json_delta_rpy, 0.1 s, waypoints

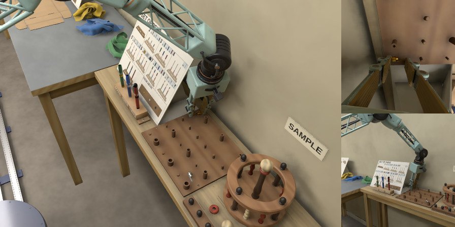R 965 -199 29, 5 28 -96, -98 18 1, 41. Camera 453 -895 869, 35 61 -71, 87 -49 0

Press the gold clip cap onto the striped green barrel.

{"arm": {"position": {"x": 0.3, "y": -0.4, "z": -0.1}, "rotation": {"roll": -0.7, "pitch": 0.0, "yaw": -0.2}, "grip": 0.18}}
